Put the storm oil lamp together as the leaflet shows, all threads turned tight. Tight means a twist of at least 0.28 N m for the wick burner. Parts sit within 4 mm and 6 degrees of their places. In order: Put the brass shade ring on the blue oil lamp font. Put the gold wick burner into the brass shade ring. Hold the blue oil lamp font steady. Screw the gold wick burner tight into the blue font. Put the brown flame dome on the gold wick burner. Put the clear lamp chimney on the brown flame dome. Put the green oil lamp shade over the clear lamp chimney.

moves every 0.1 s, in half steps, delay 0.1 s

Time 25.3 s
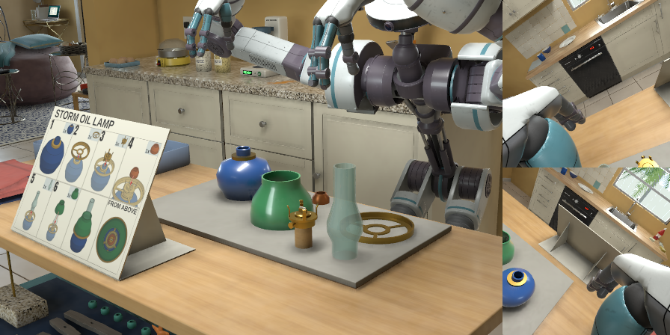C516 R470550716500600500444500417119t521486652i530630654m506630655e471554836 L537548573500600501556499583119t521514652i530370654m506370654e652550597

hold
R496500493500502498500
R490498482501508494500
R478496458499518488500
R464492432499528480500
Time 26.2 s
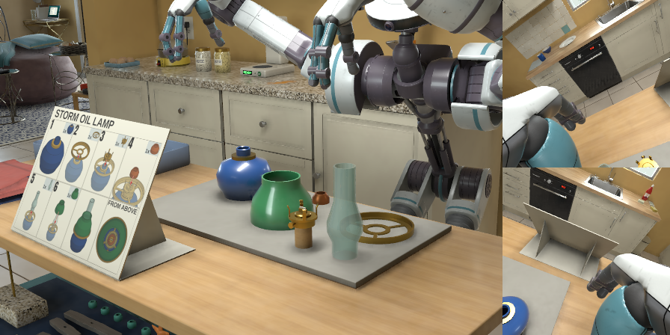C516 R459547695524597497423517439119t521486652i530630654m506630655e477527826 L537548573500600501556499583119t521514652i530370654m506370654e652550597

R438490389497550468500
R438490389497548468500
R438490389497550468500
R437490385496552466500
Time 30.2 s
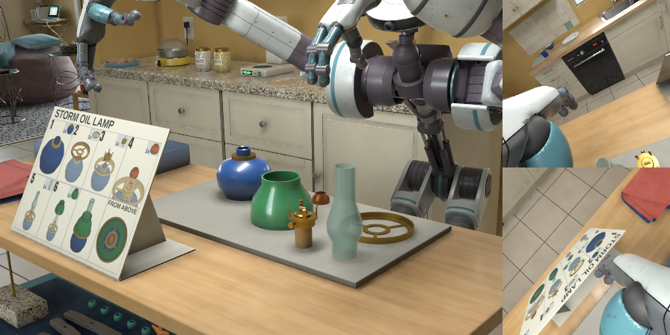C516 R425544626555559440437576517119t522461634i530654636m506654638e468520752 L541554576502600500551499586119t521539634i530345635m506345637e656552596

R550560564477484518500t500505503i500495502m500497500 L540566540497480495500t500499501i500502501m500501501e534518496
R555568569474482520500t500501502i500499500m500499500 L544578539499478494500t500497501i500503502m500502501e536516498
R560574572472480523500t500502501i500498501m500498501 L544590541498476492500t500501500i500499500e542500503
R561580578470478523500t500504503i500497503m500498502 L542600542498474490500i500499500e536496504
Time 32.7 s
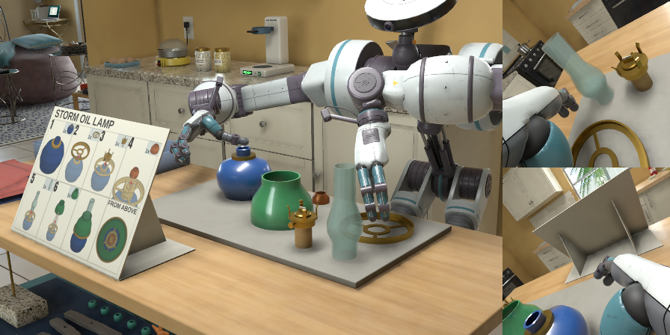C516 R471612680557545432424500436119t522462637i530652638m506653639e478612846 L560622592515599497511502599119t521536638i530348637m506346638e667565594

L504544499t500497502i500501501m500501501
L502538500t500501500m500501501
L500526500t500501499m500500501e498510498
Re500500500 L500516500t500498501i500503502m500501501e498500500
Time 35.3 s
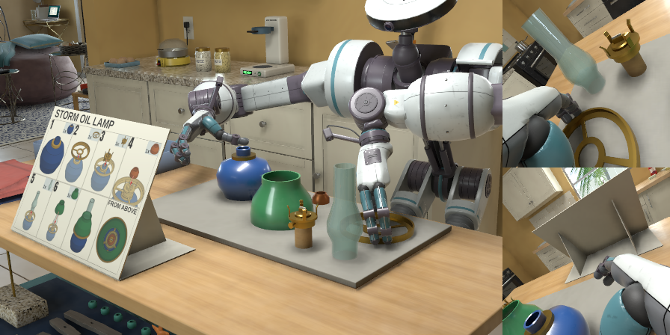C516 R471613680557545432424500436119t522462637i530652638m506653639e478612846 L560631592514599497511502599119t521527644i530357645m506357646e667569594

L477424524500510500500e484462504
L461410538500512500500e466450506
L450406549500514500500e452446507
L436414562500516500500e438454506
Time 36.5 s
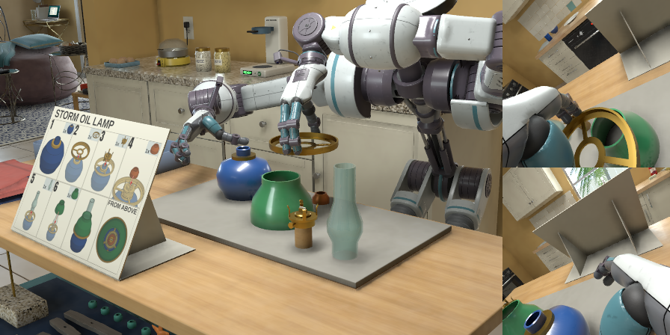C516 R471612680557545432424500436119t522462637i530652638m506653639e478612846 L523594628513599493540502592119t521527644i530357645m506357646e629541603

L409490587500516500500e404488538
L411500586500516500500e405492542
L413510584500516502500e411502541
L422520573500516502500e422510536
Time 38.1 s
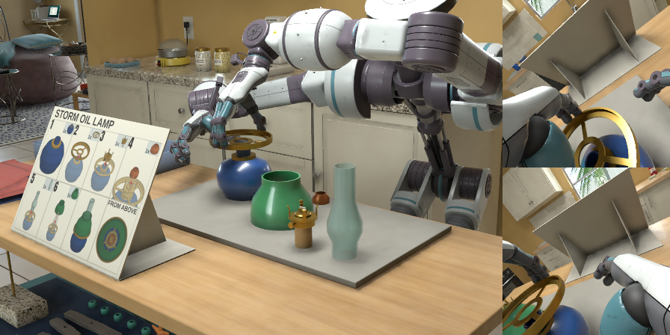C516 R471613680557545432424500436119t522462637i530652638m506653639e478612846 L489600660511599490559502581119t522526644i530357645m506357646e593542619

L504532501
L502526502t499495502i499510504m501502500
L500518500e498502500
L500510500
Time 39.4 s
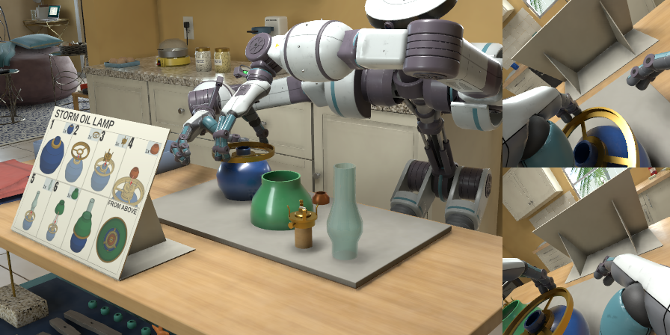C516 R471612680557545432424500436119t522462637i530652638m506653639e478612846 L490607660511599490559502580119t522526644i530355645m506356645e592545617

L500492498t497502499i500500499m500499499
L500480500t500504498i500497497m500497497
L502464500t500508496i500493494m500493495
L502456500t502508496i500494495
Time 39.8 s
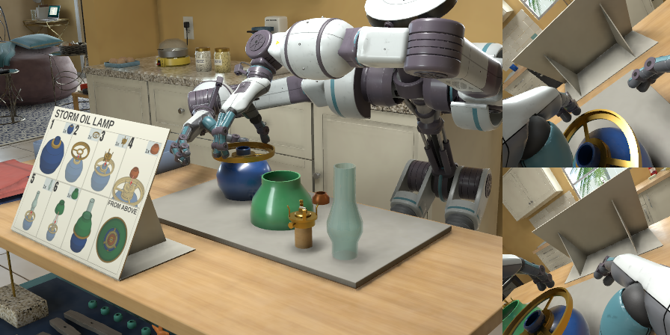C516 R471613680557545432424500436119t522462637i530652638m506653639e478612846 L490605660511599490560502580119t520530642i530353642m506354643e593545617

L500462500t501505497
L498476500
L498488500
hold
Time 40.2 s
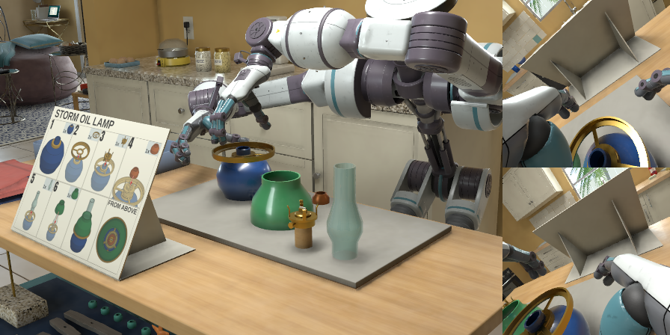C516 R471612680557545432424500436119t522462637i530652638m506653639e478612846 L490598660510599490560502580119t521537638i530348638m506348640e594542618

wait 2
Li500501501
Lt500495504i501506506m500503503
Lt503489509i502511510m502510508
Lt496481512i503518513m503517512
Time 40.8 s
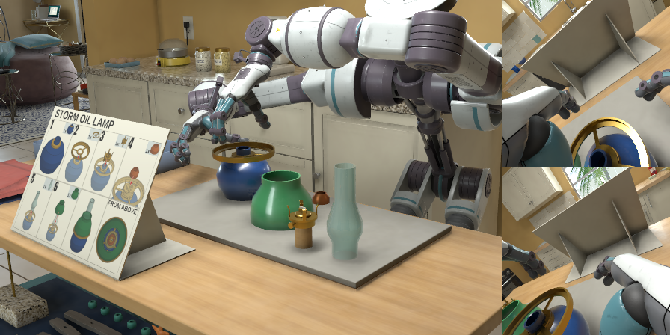C516 R471612680557545432424500436119t522462637i530652638m506653639e478612846 L490598660511599490560502580119t521534640i531351642m506350641e594542618

Lt502482509i503515509m503517511
Lt502488505i502512506m501513507
Lt502494502
Li500503501
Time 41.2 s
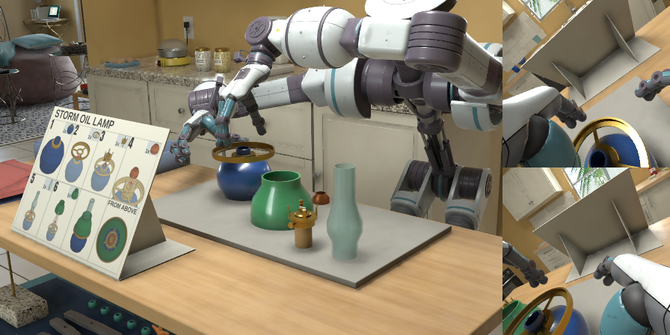C516 R471612680557545432424500436119t522462637i530652638m506653639e478612846 L490598660511599490560502580119t523515651i534368653m509368654e594542618

hold
hold
hold
L506500488500498500500t500491501i500506501m500504500
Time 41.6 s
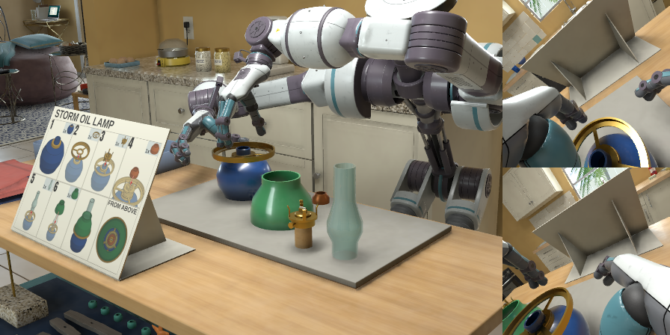C516 R471612680557545432424500436119t522462637i530652638m506653639e478612846 L490598660511599490560502580119t522513652i534370654m509370654e594542618

L510498473500494500500t500488501i500510501m500508500e517494492
L520498444500486502500t500486501i500512500m500511500e533496482
L529496420501478504500t499488500i500511500m500511500e547500473
L540498396503472505500t499489500i500510500m500511500e559510464
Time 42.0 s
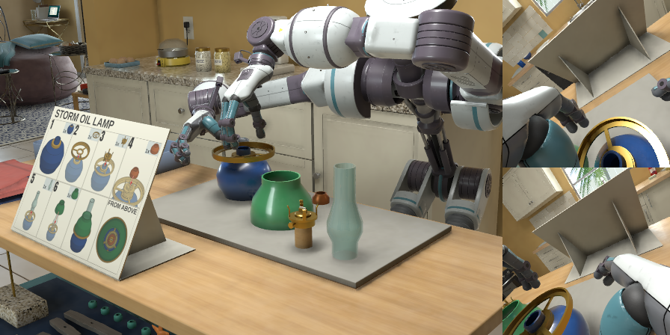C516 R471613680557545432424500436119t522462637i530652638m506653639e478612846 L493597652510599491554502584099t522500653i534382654m509379654e597541616

L543498385503470505500i500510500m500511500e564508465
L546500379501468506500t500493500i500506500m500511500
L546498379501468504500i500505500m500505500
L547502376501468504500t500499500i500501500m500500501e559514472
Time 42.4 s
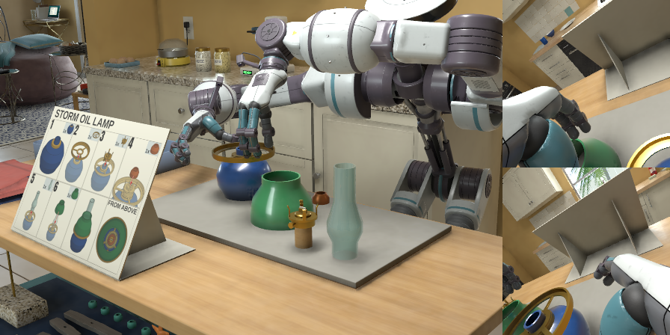C516 R471612680557545432423500436119t522462637i530652638m506653639e478612846 L503597625507600495532502595076t521489653i534393654m509393654e613544607

L547506374501468506500t500496500i500503500m500501500e556510477
L547508376501468506500t500499500e552516478
L546510381501468506500t500498500m500501500e547516481
L543518385501468504500t500501500m500502500
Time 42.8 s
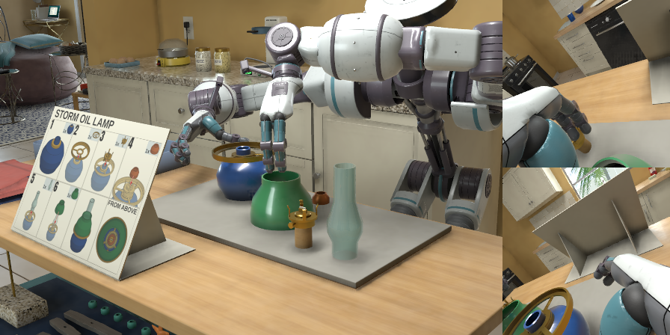C516 R471612680557545432423500436119t522462637i530652638m506653639e478612846 L511598602504600498512501599072t521487653i534396654m509394654e623546603

L540524390499470504500
L537532403499472504500
L531536419501476504500e520522489
L520532446500482502500
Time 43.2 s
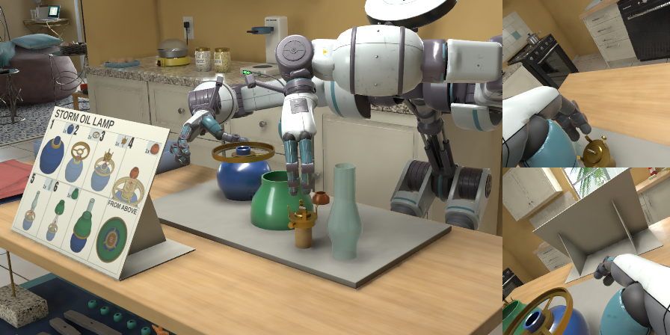C516 R471612680557545432423500436119t522462637i530652638m506653639e478612846 L520604578501600501488499599072t521488653i534396654m509395654e631553599

L512522471498490502500
L504512491
L502504498498498500500
hold
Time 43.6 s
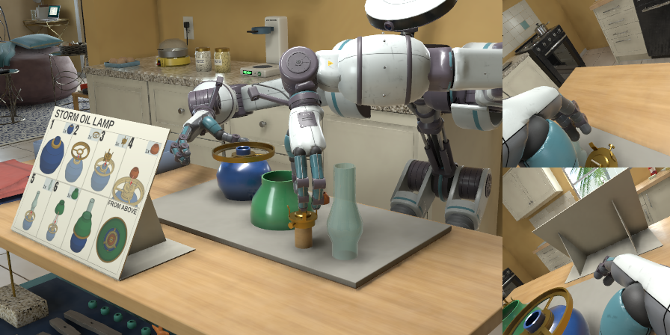C516 R471613680557545432424500436119t522462637i530652638m506653639e478612846 L521607574500600500484500599072t521488653i534396654m509395654e632555598

hold
L498504500500502500500t500498500i500502500m501502500
L498512500t500496500i500504500m501505500
L498526500500502500500i500502500m500501500
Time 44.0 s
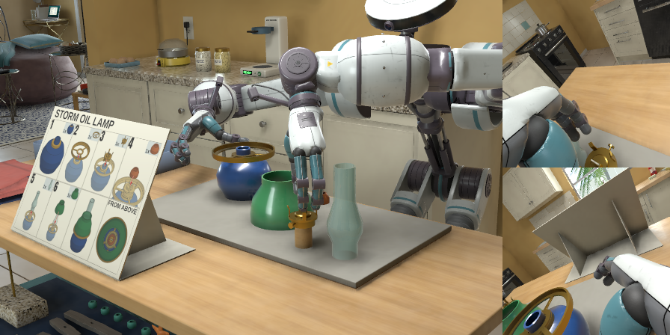C516 R471612680557545432424500436119t522462637i530652638m506653639e478612846 L521609574500600500484500599069t521486653i534398654m509397654e632555598

L496538501500502500500t500499500i500501500m500501500
L498540500500502500500t500499500i500501500m500501500
L498534502t500496500i500503500m500503500e500510498
L500522500t500499500i500501500m500501500
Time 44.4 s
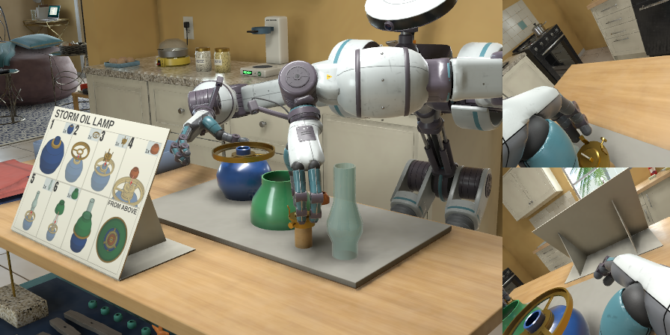C516 R471613680557545432424500436119t522462637i530652638m506653639e478612846 L521615575500600500485500599065t521485653i534399654m509399654e632559597

L500512500m500501500
hold
hold
Lt500499500i500502500m500501500
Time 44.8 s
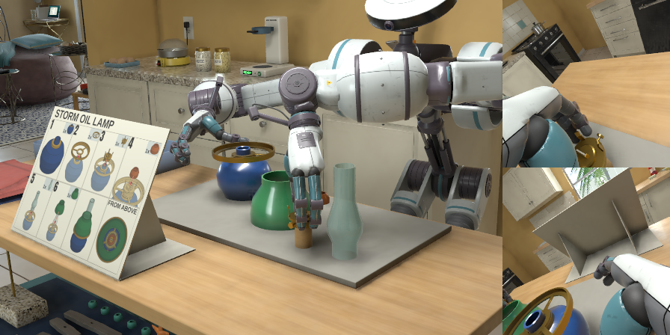C516 R471613680557545432424500436119t522462637i530652638m506653639e478611846 L521618575500600500485500599063t521483653i534400654m509400654e632559597

Lt500495500i500505500m500505500
Lt500492500i500509500m500508500
Lt500490500i500510500m500511500
Lt500499500i500499500m500499500
Lt500496499i500499499m500499499
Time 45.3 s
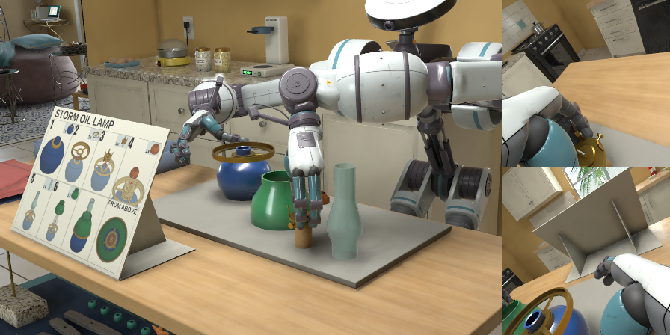C516 R471612680557545432424500436119t522462637i530652638m506653639e478611846 L521618575500600500485500599052t521479653i534407655m509406655e632559597

Lt501491499i499501500m500501499
Li499503500
Lt501491499i499506500m500506499
Lt500491499i500507499
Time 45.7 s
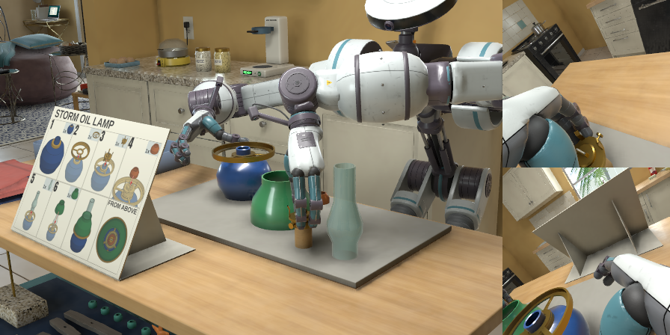C516 R471612680557545432424500436119t522462637i530652638m506653639e478611846 L521618575500600500485500599052t522477653i533405655m509405654e632559597

Lm500506499
Lt500490499
hold
Rt500502502i500498501m500499501 L500498500t501488498i499506499m500506498
R503504495t500502501i500499500m500499500 L500490500t501484498i499508499m499508498
R508510490500498500500t500505503i500497502m500498501 L500476500
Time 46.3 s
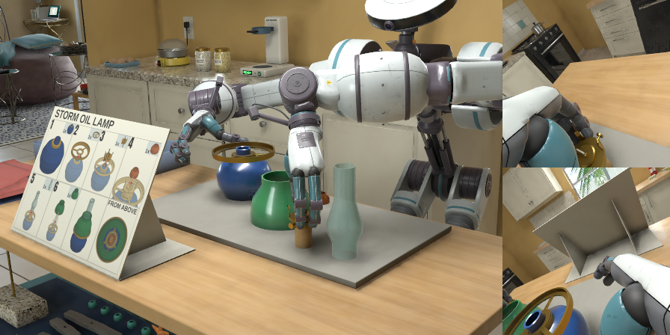C516 R471613680557545432424500436119t522463637i530652638m506653639e478611846 L521618575500600500485500599051t521477653i534406654m509406654e632559597

R516516480t500501501i500501499m501500500 L500452500t501483498i499509499
R522522470t500503502i500499501m500499501 L500430502m500508498e500466508
R530530462t500505503i500496502m500497501 L499412506500498500500e497452513
R537534457t500508504i500494503 L496404517500494500500e488448517
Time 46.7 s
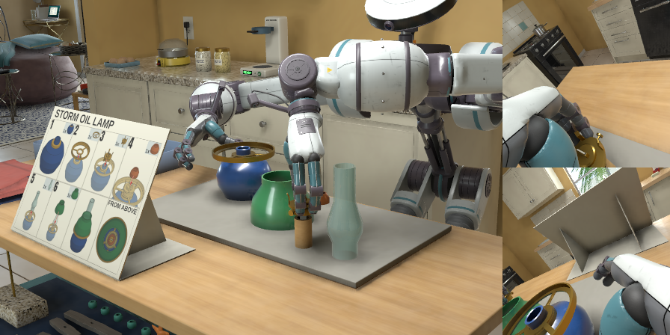C516 R474617675558546432424500435119t522466640i530651638m506651640e473605842 L521607575500600500485500599050t522477653i534407655m509406654e632553599

R541532454m500497501 L486398538500490500500e466448522
R537530457t500494497i500504498m500502500 L477404561502484498500e453446529
R531524466t500495498i500503499m500502500 L466418584500480498500e442424544
R523520476500500498500t500493496i500505498m500502500 L460436602500480500500e434420552
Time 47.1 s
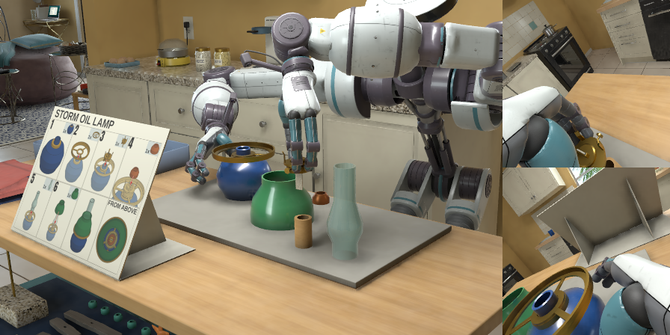C516 R482623665558546432424500435119t522470642i530648640m506649641e464589832 L518586584500600500476500597050t522477654i534407655m509406654e624540605

R515512486t500501500i500498502m500497503 L456452619500478500500e430420561
R508506492t500505503i500494505m500493506 L453464626502478500500e422438561
Rt500510506i500490508m500490508 L451476628502478498500e417462558
Ri500490508m500489508 L451486628502478498500e416466562
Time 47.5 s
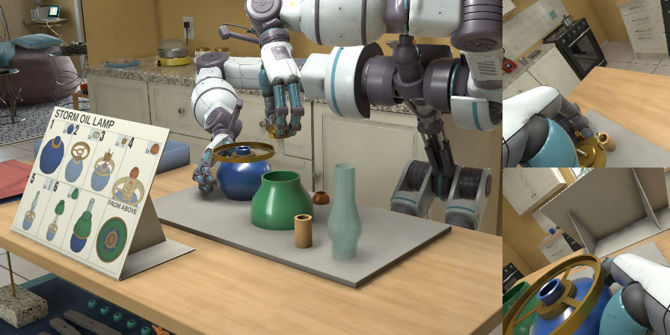C516 R485625662558545432424500435119t522468641i530648641m506647643e462582828 L510578605499600500463500593050t522477654i534407655m509406654e613529614

Rt500505503i500489507m500488507 L452498630502478498500e417456577
Rt500503502i500489507m500488506 L450500632500476500500e419450586
Rt500504503i500489506m500488504 L452510630500476500500e417464587
Rt500506504i500500499m500490502 L454518623502478500500e422476581
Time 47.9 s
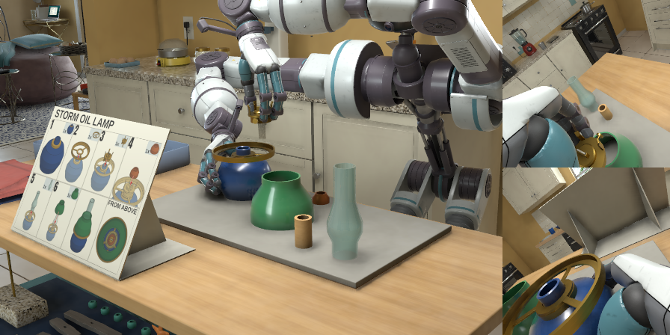C516 R485625662558545432424500435119t521477647i530636650m506633653e462582828 L500576632500600500447500585050t522477654i534407655m509406654e596520629

Rt500508504i500499499m500496500 L461532607502482500500e432492569
Rt500504501i500493503m500499500 L467538588502484500500e440508553
Rt501510502i500490505m500497501 L479534558502488500500e458514532
Rt500514503i500484506m500493501 L487524532502492500500
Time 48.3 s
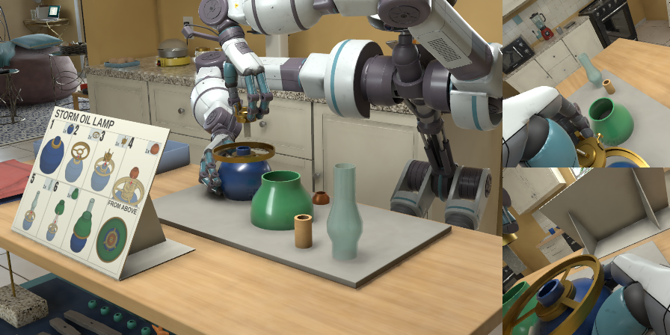C516 R485625663558545432424500435119t521480649i530636650m506629654e462582828 L492582655500600499436501577050t522477654i534407655m509406654e581518644

Rt500515503i499482506m500493501 L496514511
hold
Ri499483505
hold
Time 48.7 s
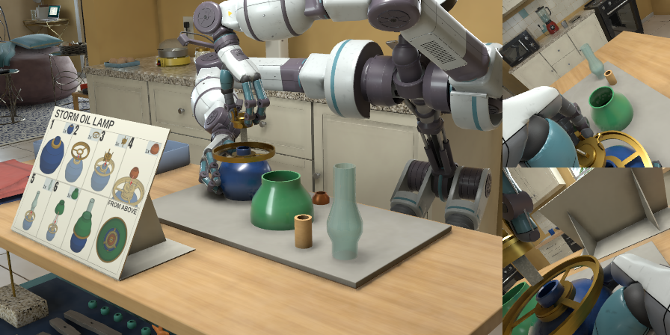C516 R484625663558545432424500435119t521483650i530636651m506627655e462583829 L490585660501600500433501574050t522477654i534407655m509406654e578520647

L500500500
L500506500
L500516500
L500532500e492528483
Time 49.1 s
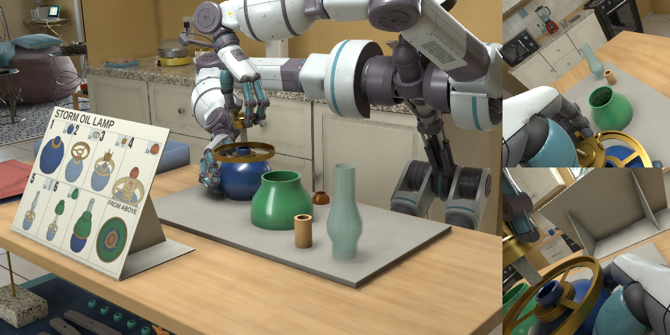C516 R484625662558545432424500435119t521482649i530637651m506626655e462583829 L490586660501600500433500574050t522477654i534407655m509406654e578520646

L498544500e489540478
L498548498e491540478
L500544500500498502500t500483497m500508499
L502534502
